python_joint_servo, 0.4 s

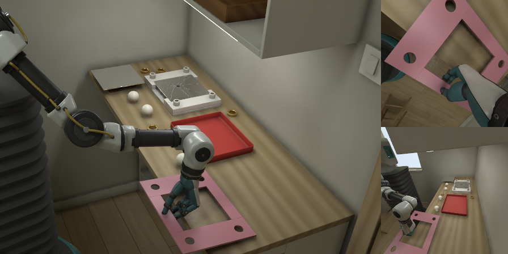R joints 27 32 51 23 -97 -10, 334 -510 41, -78 9 -61, 60 -13 -79, 6, tips 14 45 123, 23 66 125, 6 66 125, -10 43 56, -22 42 51. Torso joints 431. Base. Camera -270 -1369 1033, 51 66 -55, 81 -58 6
arm.servo_j([0.468, 0.551, 0.898, 0.394, -1.694, -0.183])
arm.gripper.move(0.006)
arm.move_thumb(0.014, 0.045, 0.123)
arm.move_index(0.023, 0.066, 0.125)
arm.move_middle(0.006, 0.066, 0.125)
arm.move_ring(-0.010, 0.043, 0.056)
arm.move_little(-0.022, 0.042, 0.051)
torso.move(0.431)
base.move(0.000, 0.000, 0.000)

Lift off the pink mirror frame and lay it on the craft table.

arm.servo_j([0.425, 0.553, 0.931, 0.411, -1.641, -0.165])
arm.gripper.move(0.000)
arm.move_thumb(0.017, 0.055, 0.119)
arm.move_index(0.023, 0.057, 0.122)
arm.move_middle(0.005, 0.055, 0.120)
arm.move_ring(-0.010, 0.043, 0.055)
arm.move_little(-0.021, 0.042, 0.051)
